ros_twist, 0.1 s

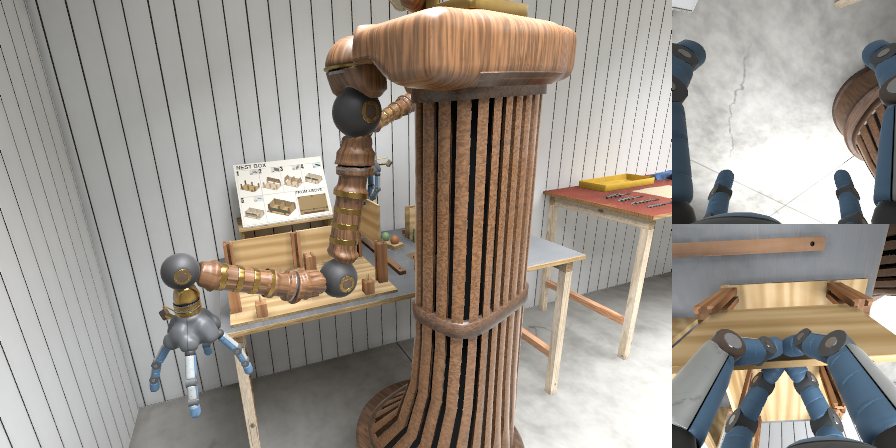R 448 -104 313, -2 2 -100, -37 93 3, 7, tips 0 -13 176, 11 -3 176, -2 14 177, -14 4 176. L 160 720 78, 0 0 -100, 89 -45 0, 195, tips 0 110 179, 110 0 179, 0 -110 179, -110 0 179. Base. Camera -666 903 683, 76 -58 -30, -62 -78 -7

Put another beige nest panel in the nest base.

right_twist: {linear: {x: -0.001, y: 0.001, z: -0.027}, angular: {x: 0.00, y: 0.00, z: 0.00}}
right_gripper: {position: 0.000}
right_thumb: {thumb_x: 0.000, thumb_y: 0.000, thumb_z: 0.000}
right_index: {index_x: 0.000, index_y: 0.000, index_z: 0.000}
right_middle: {middle_x: 0.000, middle_y: 0.000, middle_z: 0.000}
right_ring: {ring_x: 0.000, ring_y: 0.000, ring_z: 0.000}
left_twist: {linear: {x: 0.000, y: 0.000, z: 0.000}, angular: {x: 0.00, y: 0.00, z: 0.00}}
left_gripper: {position: 0.195}
left_thumb: {thumb_x: 0.000, thumb_y: 0.000, thumb_z: 0.000}
left_index: {index_x: 0.000, index_y: 0.000, index_z: 0.000}
left_middle: {middle_x: 0.000, middle_y: 0.000, middle_z: 0.000}
left_ring: {ring_x: 0.000, ring_y: 0.000, ring_z: 0.000}
cmd_vel: {linear: {x: 0.000, y: 0.000}, angular: {z: 0.00}}
